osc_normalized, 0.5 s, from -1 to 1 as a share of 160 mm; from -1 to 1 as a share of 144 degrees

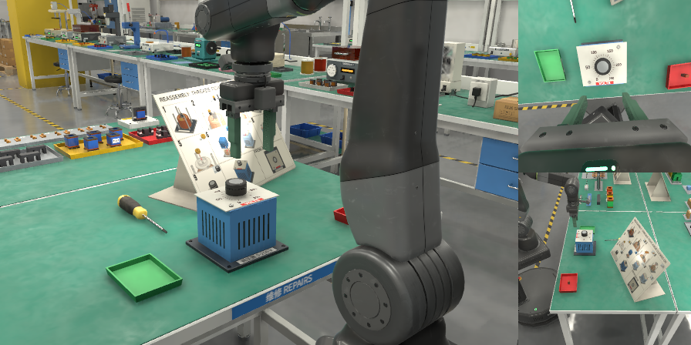R 323 -278 222, 0 0 -100, -58 -82 0, 65. Base. Camera 86 553 469, 25 -91 -32, -96 -26 1

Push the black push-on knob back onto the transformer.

done
